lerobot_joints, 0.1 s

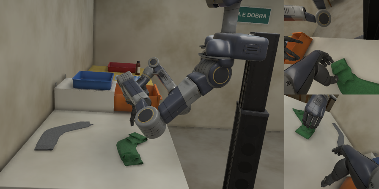R joints -4 27 28 105 25 -115 -59, 454 -217 932, 0 0 -100, 64 77 0, 96, tips 15 -12 123, 21 105 124, 4 106 126, -13 107 122, -28 104 102. L joints 27 53 -72 91 77 -91 -59, 401 31 897, 6 13 -99, 41 90 14, 46, tips 15 -16 125, 21 -77 125, 4 -77 125, -13 -78 121, -28 -80 109. Torso joints 592. Base. Camera 147 1213 1374, 19 -95 -27, -97 -21 7
{"right_j1.pos": -4.2, "right_j2.pos": 27.5, "right_j3.pos": 28.2, "right_j4.pos": 104.9, "right_j5.pos": 25.1, "right_j6.pos": -115.1, "right_j7.pos": -59.0, "right_grip.pos": 100, "right_thumb_x.pos": 14.7, "right_thumb_y.pos": -12.4, "right_thumb_z.pos": 122.9, "right_index_x.pos": 21.2, "right_index_y.pos": 105.5, "right_index_z.pos": 124.3, "right_middle_x.pos": 3.8, "right_middle_y.pos": 106.2, "right_middle_z.pos": 125.6, "right_ring_x.pos": -12.6, "right_ring_y.pos": 106.6, "right_ring_z.pos": 122.0, "right_little_x.pos": -28.1, "right_little_y.pos": 104.4, "right_little_z.pos": 102.2, "left_j1.pos": 27.5, "left_j2.pos": 53.3, "left_j3.pos": -71.6, "left_j4.pos": 90.9, "left_j5.pos": 77.1, "left_j6.pos": -90.7, "left_j7.pos": -58.7, "left_grip.pos": 48, "left_thumb_x.pos": 14.9, "left_thumb_y.pos": -16.0, "left_thumb_z.pos": 124.6, "left_index_x.pos": 21.2, "left_index_y.pos": -77.4, "left_index_z.pos": 125.0, "left_middle_x.pos": 4.0, "left_middle_y.pos": -77.3, "left_middle_z.pos": 125.1, "left_ring_x.pos": -12.6, "left_ring_y.pos": -77.8, "left_ring_z.pos": 121.4, "left_little_x.pos": -27.9, "left_little_y.pos": -79.5, "left_little_z.pos": 109.3, "t1.pos": 592.2, "forward.pos": 0.0, "left.pos": 0.0, "turn_left.pos": 0.0}

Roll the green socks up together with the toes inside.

{"right_j1.pos": -4.2, "right_j2.pos": 27.5, "right_j3.pos": 28.2, "right_j4.pos": 105.0, "right_j5.pos": 25.2, "right_j6.pos": -115.2, "right_j7.pos": -58.9, "right_grip.pos": 100, "right_thumb_x.pos": 14.8, "right_thumb_y.pos": -12.6, "right_thumb_z.pos": 123.4, "right_index_x.pos": 21.1, "right_index_y.pos": 105.6, "right_index_z.pos": 124.6, "right_middle_x.pos": 3.9, "right_middle_y.pos": 105.6, "right_middle_z.pos": 125.3, "right_ring_x.pos": -12.5, "right_ring_y.pos": 106.0, "right_ring_z.pos": 121.8, "right_little_x.pos": -28.0, "right_little_y.pos": 104.6, "right_little_z.pos": 102.2, "left_j1.pos": 26.7, "left_j2.pos": 54.7, "left_j3.pos": -72.8, "left_j4.pos": 91.2, "left_j5.pos": 76.8, "left_j6.pos": -90.2, "left_j7.pos": -57.0, "left_grip.pos": 48, "left_thumb_x.pos": 14.7, "left_thumb_y.pos": -16.0, "left_thumb_z.pos": 124.6, "left_index_x.pos": 21.2, "left_index_y.pos": -77.3, "left_index_z.pos": 124.9, "left_middle_x.pos": 4.0, "left_middle_y.pos": -77.7, "left_middle_z.pos": 125.0, "left_ring_x.pos": -12.8, "left_ring_y.pos": -78.3, "left_ring_z.pos": 121.4, "left_little_x.pos": -27.8, "left_little_y.pos": -79.6, "left_little_z.pos": 109.2, "t1.pos": 591.7, "forward.pos": -0.1, "left.pos": 0.0, "turn_left.pos": 0.0}
